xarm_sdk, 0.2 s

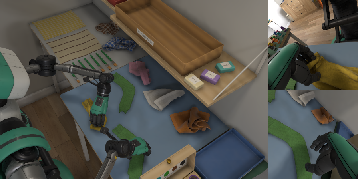R 463 -326 83, 0 0 -100, 99 11 0, 42, tips 15 18 124, 21 75 125, 4 76 125, -13 76 122, -27 78 109. L 433 -39 28, -5 -3 -100, 81 58 -6, 36, tips 15 -21 124, 21 -72 125, 4 -73 126, -13 -73 122, -28 -75 110. Base. Camera 144 -751 1092, 39 54 -75, 82 -58 1
right.set_servo_cartesian([462.7, -325.7, 83.3, 179.9, 0.2, 96.4])
right.set_gripper_position(376)
right.move_thumb(15.1, 17.8, 124.4)
right.move_index(21.1, 75.1, 125.2)
right.move_middle(4.1, 75.6, 125.0)
right.move_ring(-12.8, 75.8, 121.8)
right.move_little(-27.5, 77.8, 109.2)
left.set_servo_cartesian([432.5, -39.2, 28.1, -176.7, -0.1, 125.8])
left.set_gripper_position(321)
left.move_thumb(15.0, -21.1, 124.1)
left.move_index(20.9, -72.1, 125.5)
left.move_middle(3.6, -72.5, 125.6)
left.move_ring(-12.8, -73.0, 121.9)
left.move_little(-27.9, -74.6, 109.6)
base.move(0.0, 0.0, 0.0)

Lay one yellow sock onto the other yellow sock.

right.set_gripper_position(377)
right.move_thumb(15.4, 18.4, 124.4)
right.move_index(21.1, 75.8, 125.2)
right.move_middle(4.1, 75.5, 125.0)
right.move_ring(-12.9, 75.6, 121.8)
right.move_little(-27.5, 77.6, 109.2)
left.set_servo_cartesian([438.2, -35.1, 29.7, -178.8, -0.3, 125.8])
left.set_gripper_position(333)
left.move_thumb(15.0, -20.1, 125.1)
left.move_index(20.9, -73.2, 125.5)
left.move_middle(3.6, -72.7, 125.7)
left.move_ring(-12.8, -74.0, 121.9)
left.move_little(-27.9, -76.6, 109.6)
